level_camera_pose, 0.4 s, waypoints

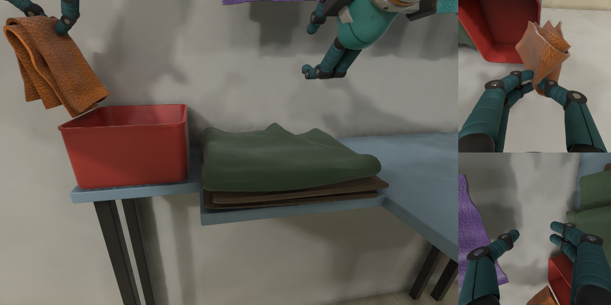R 143 -24 397, -12 33 93, 5 94 -33, 50, tips 0 -34 145, 12 33 146, -12 33 147. L -269 -59 383, -6 89 45, -99 1 -15, 3, tips 0 12 144, 12 -9 145, -12 -7 146. Base. Head -8 23. Camera 980, 0 39 92, 100 0 0
R536494349488533593505594467050t500500500i500500500m500500500 L433485346494589545401501485003t500500500i500500500m500500500 B500500500 E500500

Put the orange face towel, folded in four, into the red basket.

L424486346494589545401501485000t500474485i500520490m500522489
